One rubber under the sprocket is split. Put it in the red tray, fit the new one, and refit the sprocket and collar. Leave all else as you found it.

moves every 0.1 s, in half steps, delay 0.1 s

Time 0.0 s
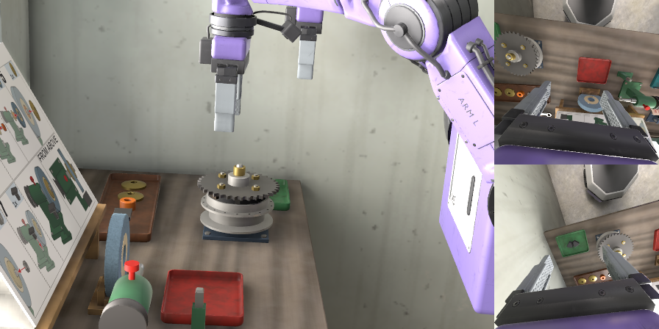C517 R534575645500600500492500400094e603563668 L499578555500600500492500400094e556526493

hold
R495502493500496500500 L495500493
R489506482500490500500 L489498482
R475512457500476500500 L474496459
R459520428500462500500 L456494434
R444528399500448500500 L441494407
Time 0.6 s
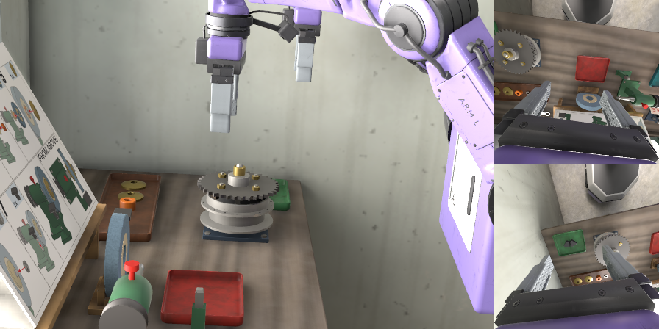C517 R532577641500600500500500400094e602562667 L497578551500600500492500400094e556526492

R431534379500436500500 L428492386
R423538369500430500500e406472468 L420492375
R422538365498426502500 L417490370
R420540363498426502500 L417490370
R422540363498424502500 L417490370
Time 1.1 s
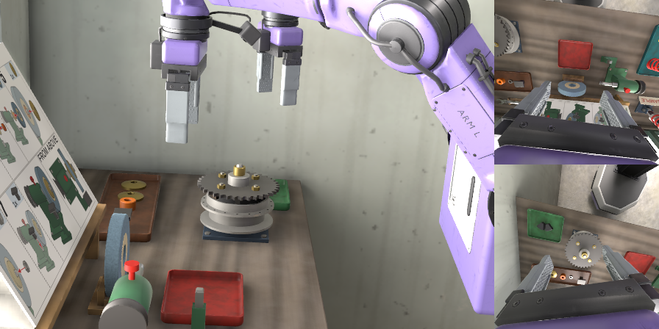C517 R517584614500600501548500412094e582555660 L480576525500600500492501400094e550528479

R422540361498426502500e385494434 L421492377e462534459
R422540361498426502500e383506425 L426492386
R422540361498426502500e386514418 L441494407
R422540363498426502500e390520408 L457496432
R425538370498428502500e399526402 L473496457
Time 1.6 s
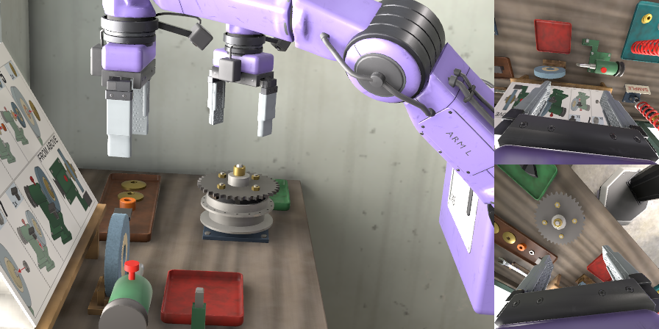C517 R502591589501600501583500444094e563555648 L467574505500600501492501400094e544534473

R429536378500432502500e411530402 L486496477
R442530399500444502500e432528413 L494498489
R456522424500458502500e451524431
R472514451500474502500
R484506473500486502500
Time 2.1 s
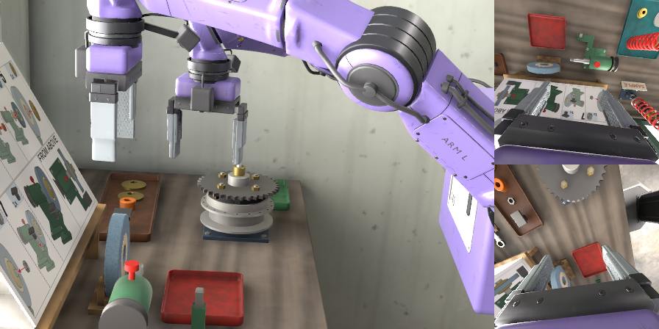C517 R490598568501600500598499482094e546560629 L464574500500600500492500400094e542536473

R492502488500492502500
R497500495
hold
hold
hold
B500500495
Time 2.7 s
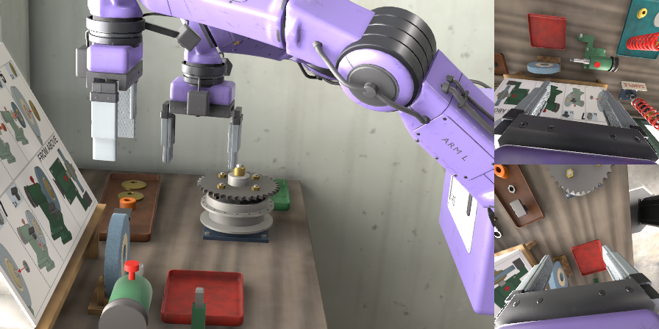C517 R489598565500600500599500487094e544561626 L464574500500600500492500400094e542536473

B501500483
B502500465
R501500506 L499500506 B502500449
R501500508498502500500 L499500508 B502500437
R503500507 B503500431
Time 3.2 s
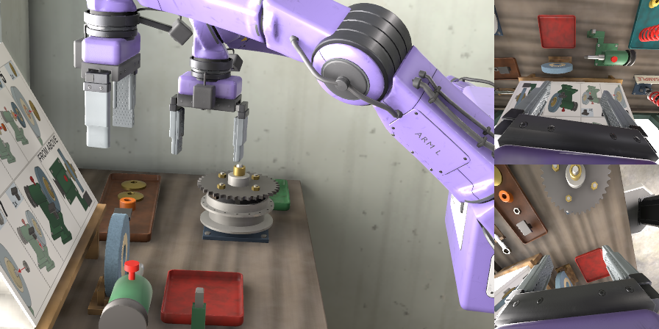C517 R492598579500600500597500476094e551561632 L460574517500600500481500402094e536536480

L501498504 B504500429
B503500432
B502500439
B502500451
L501498496 B502500466
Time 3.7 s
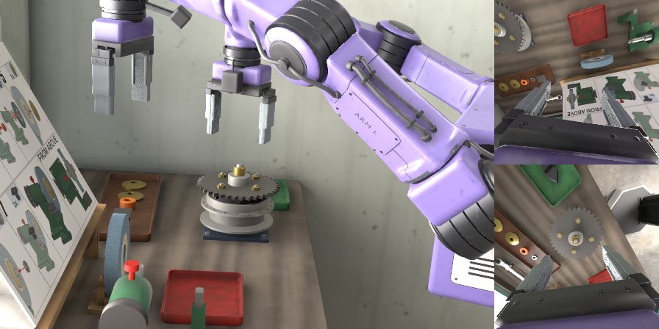C517 R506598611500600500587500451094e579561648 L460574560500600500457500410094e522537506

R499500496 L499500494 B501500484
R497500495
R497500493 L499500492
hold
hold
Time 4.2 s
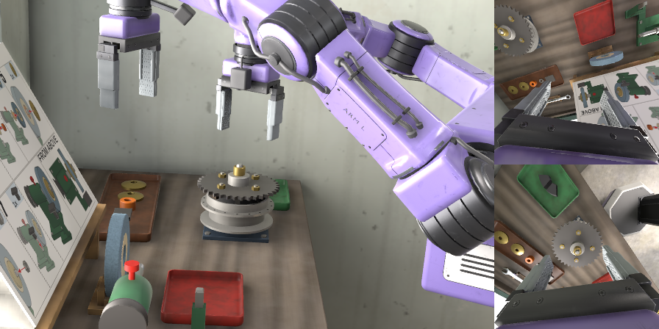C517 R508598614500600500586500449094e582561649 L460574563500600500455500411094e521537508

hold
hold
hold
R497508493500500500460
R492520488500500500460
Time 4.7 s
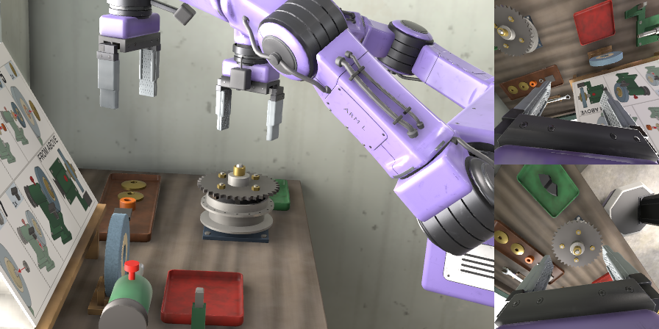C517 R508599613500600500586500449079e582561649 L460574563500600500455500411094e521536508

R487544484500498500460
R483564479500498500484
R487574482e482542499
R492570488
R497558495
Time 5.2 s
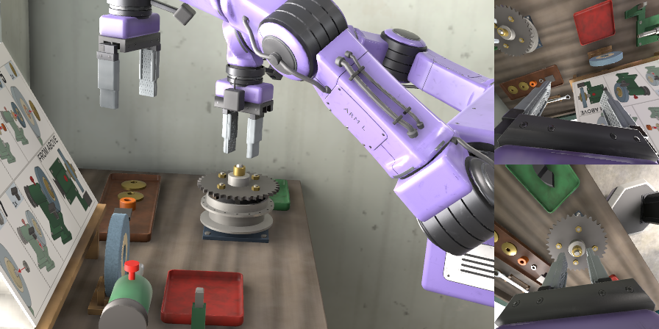C517 R505610610500600500586500450038e579567648 L460574563500600500455500411094e521536508

R500544498
R500528500
R500516500
hold
hold
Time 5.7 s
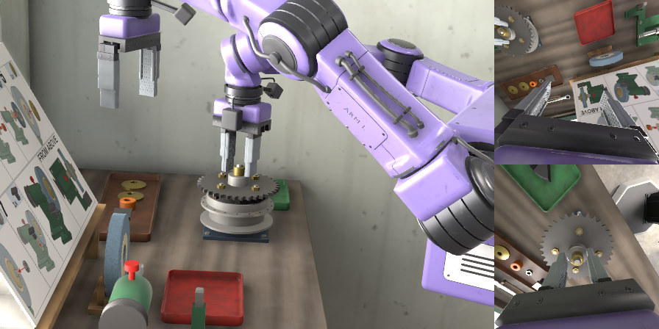C517 R505616610500600500586500450038e579570649 L460574563500600500455500411094e521536508

hold
hold
R500500498500500500462
hold
hold
hold
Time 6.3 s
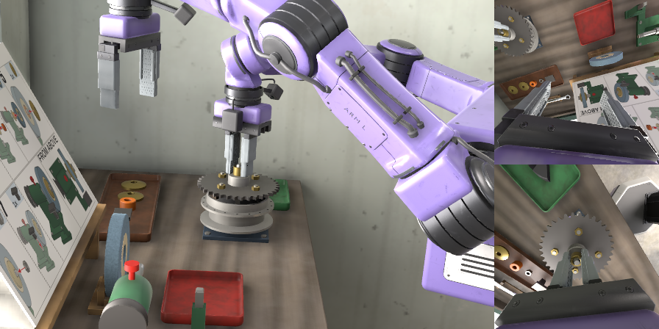C517 R505617610500600500586500450020e579570649 L460574563500600500455500411094e521536508

R500492500 L503502505500506500500
R500480500 L509506510500518500500
R497458504 L520516524500540500500
R494438511500504500500e500470490 L536526541500566500500
R482446535502514500500e496478489 L549536557500592500500
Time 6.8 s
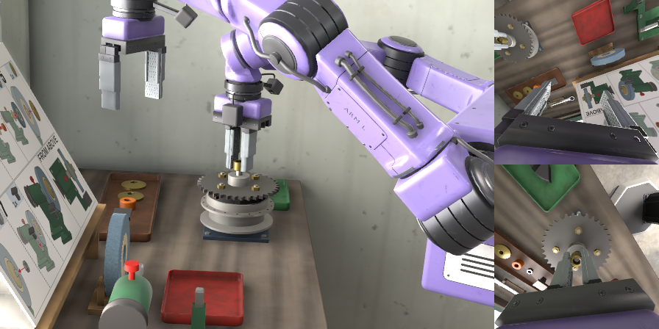C517 R505611610500600499586499450020e579567648 L463576566500600500439500421094e522536508

R463484573502528500500 L559544569500612500500
R450530605500538500500 L564548576500622500500
R443562622500546500500 L566548578500626500500e489520514
R440574626500548500500 L568550578500628500500e486526520
R440580626502548500500 L568548576500628500500e485532526
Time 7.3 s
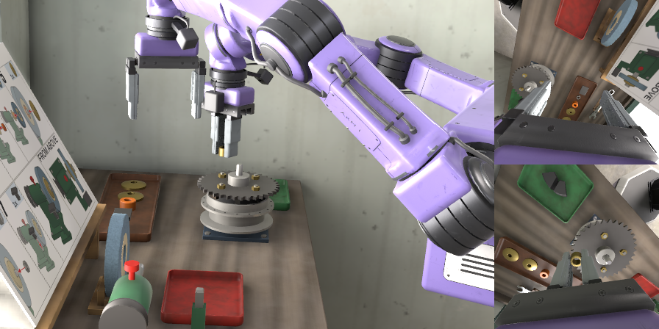C517 R497614627501600499573499432020e577568647 L474585580500600500402500483094e521538510

R446588617502544502500 L566550576500628500500
R452602603502538502500 L566548576500628500500
R464608579502528502500 L568550578500628498500
R477604551502518502500 L568548578500628498500
R488584524 L567548574500624498500e496550550
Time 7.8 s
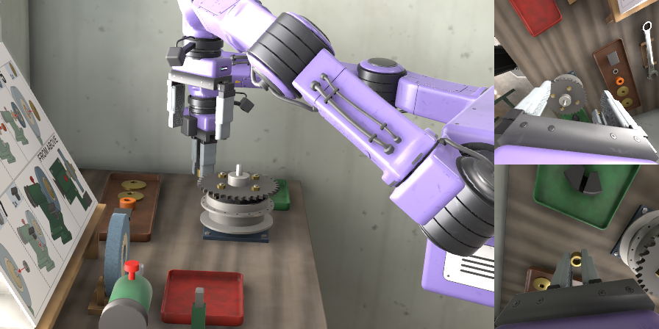C517 R486635648501600499551499414020e569580639 L489596597500600499432501573094e519546519

R496562510502504500500 L563546572502620500500
R500540502 L555538560502602500500
Re500516500 L543530548502580500500
L527520531502552500500
L515510517502530500500
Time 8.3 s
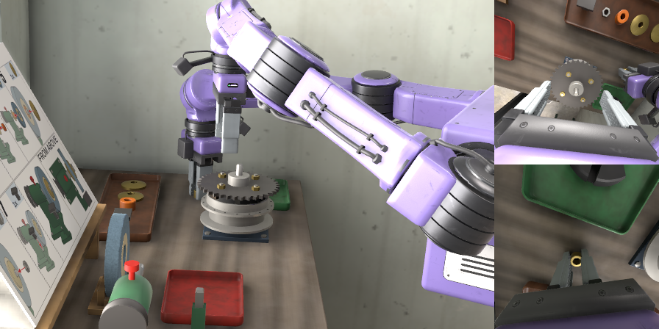C517 R486643650500600500550500413020e569584638 L499603609500600500494500600094e519554527

L509506508500514500500
L504502503500506500500
hold
hold
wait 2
R500500500500500500518 L500498500500500500460
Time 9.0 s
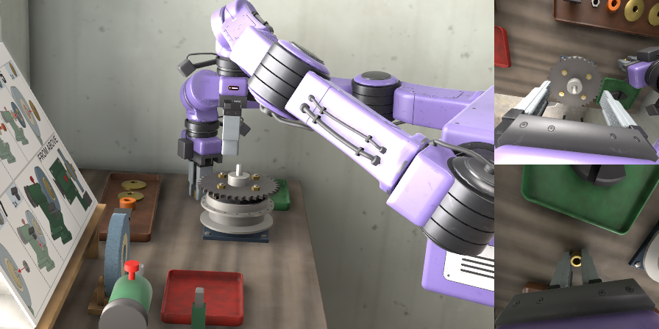C517 R486643649500600500550500413020e569584638 L500604610500600500500500600094e519555528

hold
hold
hold
R500492500 L504506499
R500480500 L514518498
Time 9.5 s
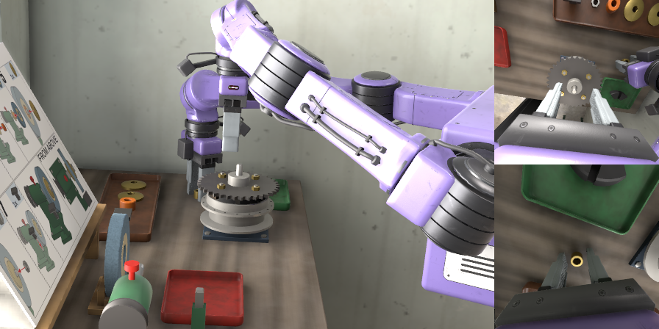C517 R486643649500600500550500413038e568584638 L500604610500600500500500600054e519555528

R500460500 L523540498
R500436500 L527564496
R500426500 L525576498
R500432500e500476500 L516572499e485528495
R500452498 L506554499
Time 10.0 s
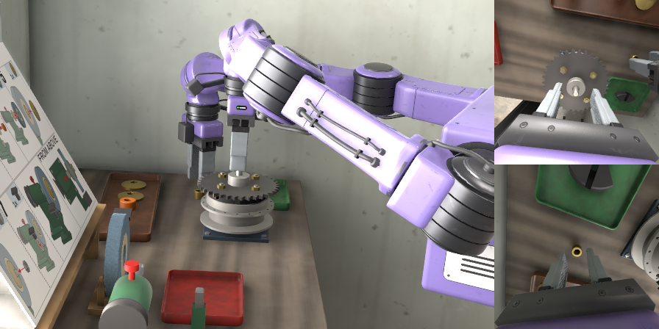C517 R486632649500600500550500413038e569579638 L505616610500600500500500600054e517558527

R500472500 L502532498
L500516500
R500494500 L500506500
hold
hold
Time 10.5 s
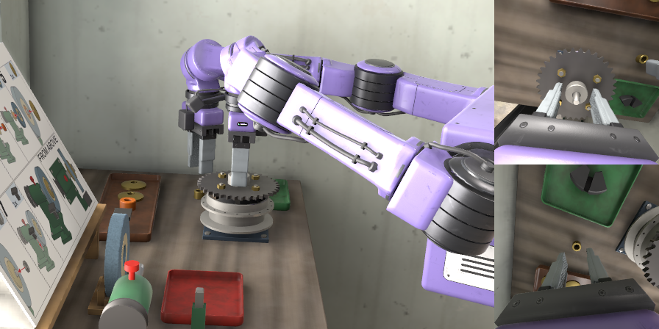C517 R486628649500600500550500413038e568578638 L505620610500600500500500600054e516560526

hold
R500500500500500500539 L500500500500500500460
L500500500500500500460
L500500500500500500460
L502500500500500500490
L502494500500500500490
L502486500500500500490
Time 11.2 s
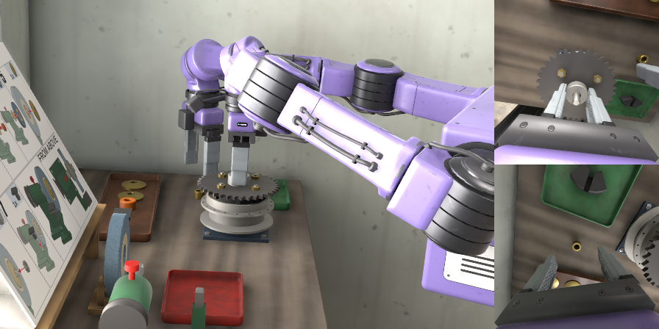C517 R485629650500600500550500413077e568578637 L505620610500600500500500600038e516560527

L502466500
L500440500
L500414500
L502400500
L497394495502502500500e517466497
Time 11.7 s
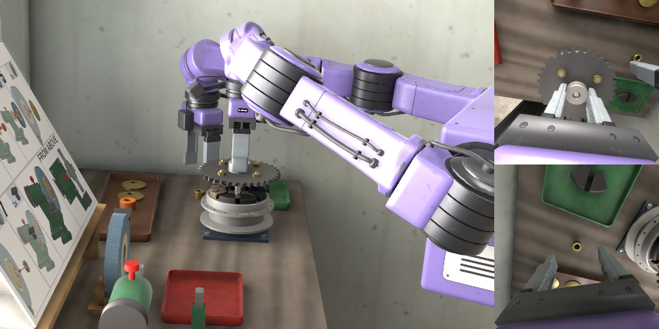C517 R485629650501600500550500413077e568578637 L505610610500600499500501600039e518555527

L486386485502504500500
R505496493502498500500 L467394466502510500500
R509490483502494500500 L443414442500514500500
R520478465500486502500 L426436422500520500500
R532464443500478502500 L414450410500522500500
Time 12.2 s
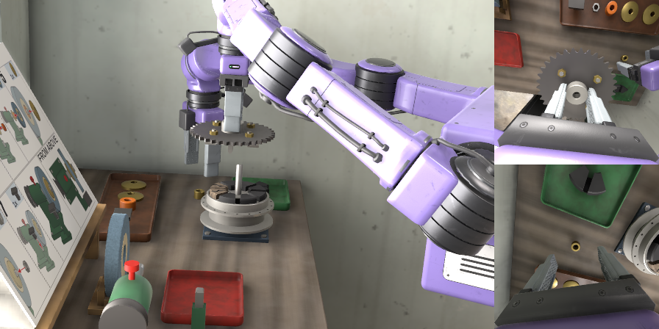C517 R486628648500600501551500414077e569578639 L499593604500600500506500600039e519550524

R544450420500470500500 L411456406500524500500e467500432
R555442406500464500500 L411458406500526500500
R560436399500460500500e533466532 L411458406500526500500
R560436397500458500500e527468523 L411458406500524502500
R560438399498458498500e522470514 L411458406500524502500
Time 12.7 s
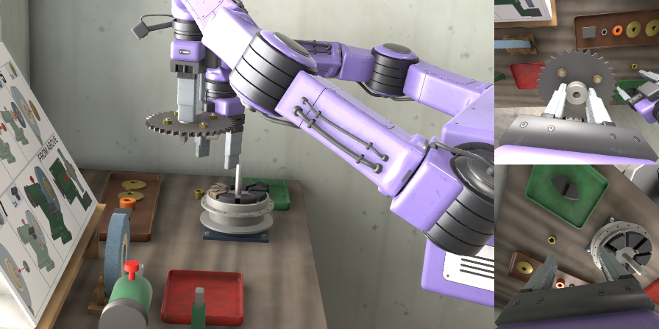C517 R496617630499600501571501430077e578571649 L479584584501600500525500597039e512550509

R557440402498460498500e515470507 L412458408502524500500
R549448415498466498500 L417460413502524500500
R537460435500474500500 L426464422500520500500
R525474458500482498500 L442472437500516502500
R516484476 L459478456500512500500
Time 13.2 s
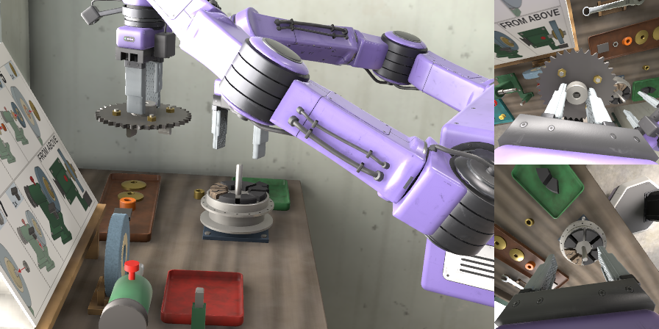C517 R505608615499600501585501447077e580566650 L464578568501600500539500592039e510550503

R510492488498494500500 L476484474
hold
hold
R502498500500500500500 L503492496
R502498500 L502492498500500502500
hold
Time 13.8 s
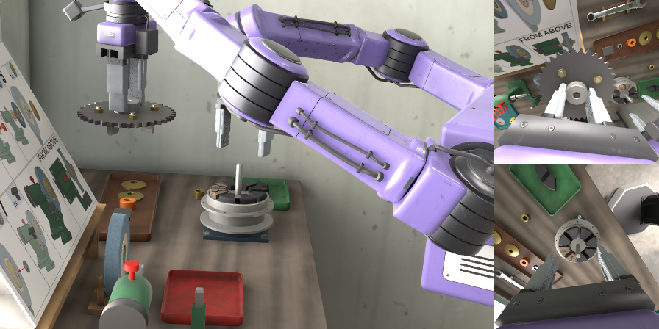C517 R506606612500600500587500450077e581565649 L459577563501600500543499590039e510551503

hold
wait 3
R504498499 L504492499
L506492499
hold
hold
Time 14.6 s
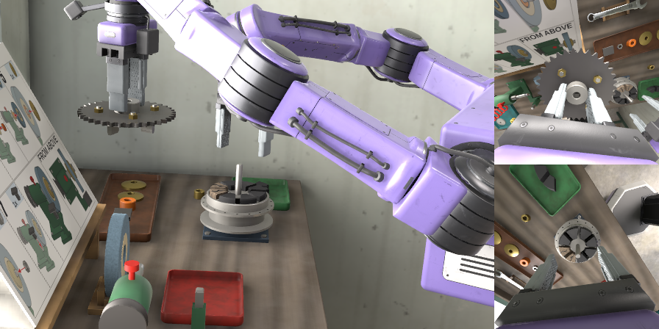C517 R506606612500600500587500450077e581565649 L460577563500600500543500590039e510550502

L504492499
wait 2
R498500500500510500500
R492502499500522500500
R483510495500544500500e486496485
R471516493500564500500e480494476
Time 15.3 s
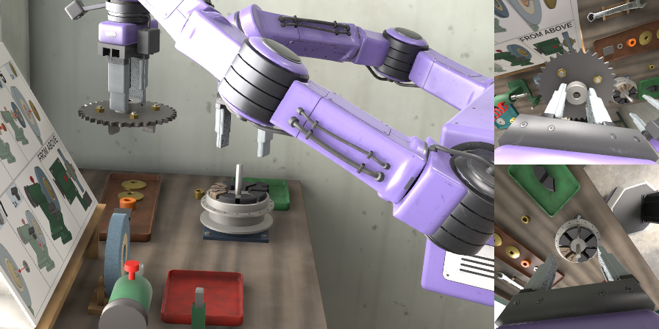C517 R505607612500600500583500444077e580564648 L460577563500600500543500590039e510550502

R461522491500586500500e475492469
R455528490500602500500e472490463
R451540490500608500500e469492458
R453552490502606502500e468500460
R463562492502584502500e472512471
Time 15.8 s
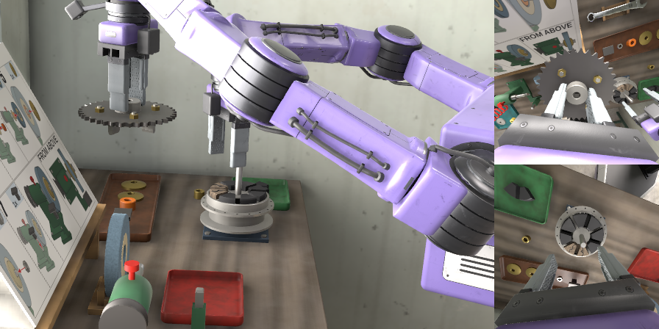C517 R497613611501600500533500406077e574563641 L460577563500600500543500590039e510550502

R475568494500558502500
R489560496500532502500
R496548499
R500530500
R502516500
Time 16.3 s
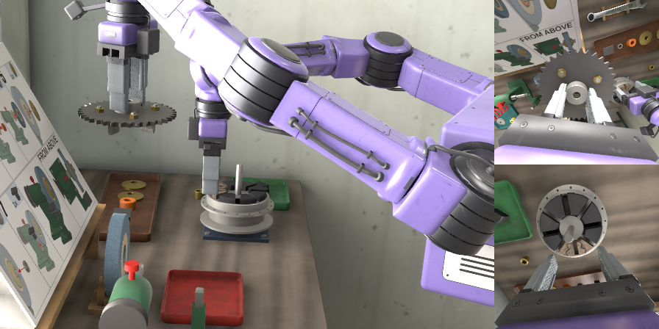C517 R492624610500600500500500400077e571566639 L460577563500600500543500590039e510550502

hold
hold
hold
hold
R502498498500500500480
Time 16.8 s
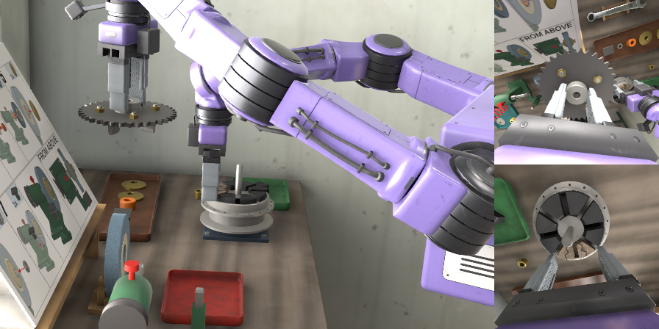C517 R492626610500600500499500400077e571566639 L460577563500600500543500590039e510550502

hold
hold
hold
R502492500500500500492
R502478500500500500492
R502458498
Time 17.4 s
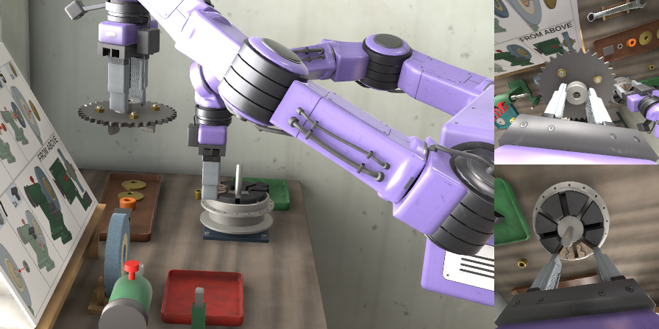C517 R492626610500600500499500400061e571566639 L460577563500600500543500590039e510550502

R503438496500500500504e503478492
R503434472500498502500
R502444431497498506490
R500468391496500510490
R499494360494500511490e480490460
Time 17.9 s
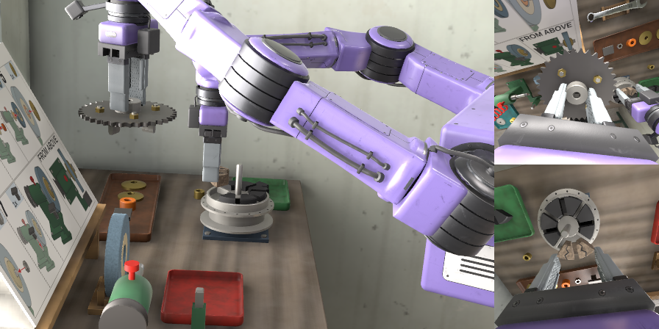C517 R492615604498600499500499400063e571561635 L460577563500600500543500590039e510551502

R500514346494500513500e474500453
R501524338494498513500e469506444
R501528338493498515492e468506438
R502526336493498515500e469506430
R502526336491500515500e469510422
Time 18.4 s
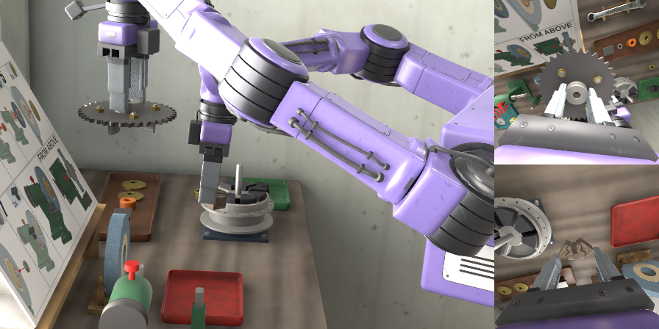C517 R492618573490599496501496400061e565561623 L460577563500600500543500590039e510550502

R501526338491500515504e470512414
R500534344492500513500e475516410
R500544354494500513500e479522411
R502556383494500511500e482528426
R503566425e486532451
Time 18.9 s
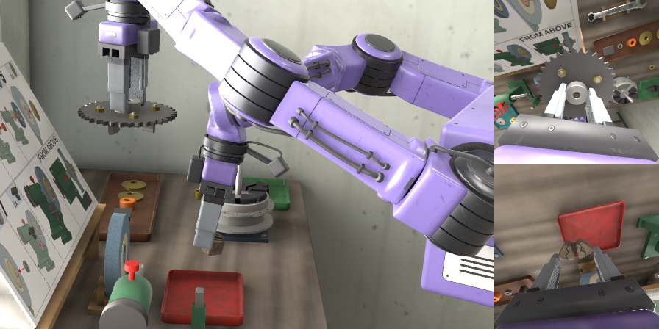C517 R492625544482598491501491400062e560563609 L460577563500600500543500590039e510550502

R500564464e492534478
R500556488
R500538498
R502520500
hold
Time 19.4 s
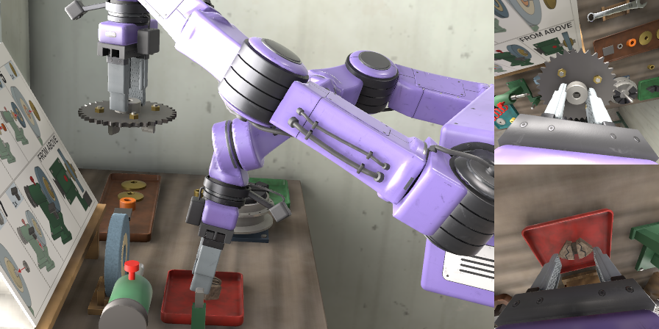C517 R492637534479597489501490401062e558570602 L460577563500600500543500590039e510550502

hold
hold
R502500500500500500515
hold
hold
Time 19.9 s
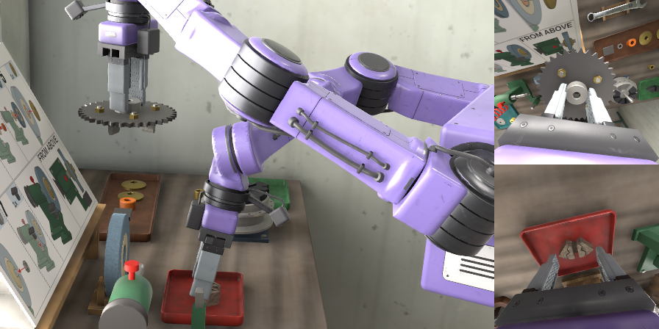C517 R492638534479597490501490401076e558570602 L460577563500600500543500590039e510550502

hold
R502496500
R502484500
R502464502500498502500
R504432511502492502500
R508406526506480501500e512462526
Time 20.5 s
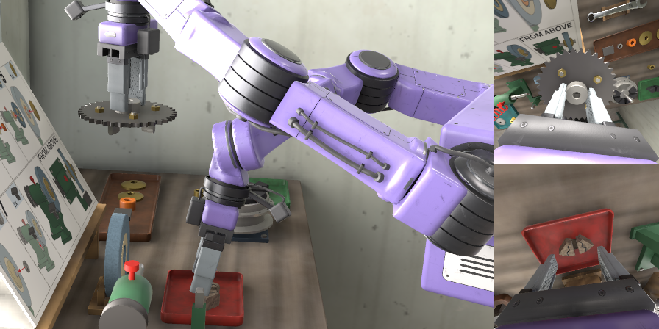C517 R492633535478597489503490401077e559567603 L460577563500600500543500590039e510550502

R516408564512452502500e514468559
R521428605520422501500e522484595
R525458642524398502500e526504620
R528482659526386502500e533522629
R531496665526380502500e539536628
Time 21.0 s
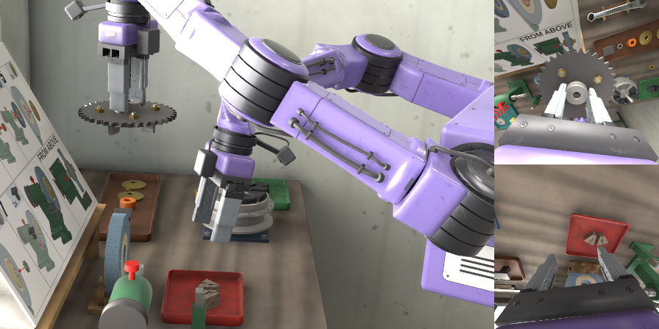C517 R495620551481598491545500411077e562564615 L460577563500600500543500590039e510551502

R533502666524378500500e548540622
R533504666524376500500e554546613
R533504666522376500500e556550601
R532506668520376499500e560548591
R532504668521376497500e563550582
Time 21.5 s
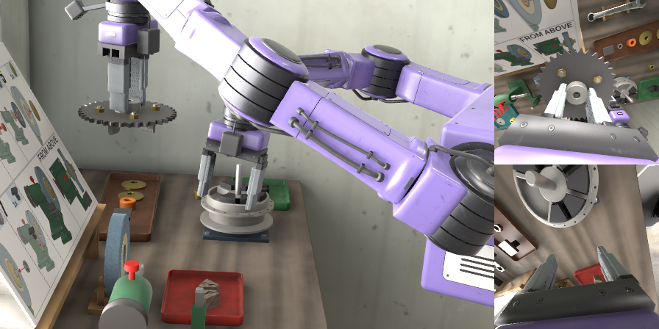C517 R501620588487599493598512485077e573574644 L460577563500600500543500590039e510550502

R532504668519376497500
R533504666517376497500
R533504666515376496500e562542555
R533504666513376496500e553542544
R533504666513376494500e552540537
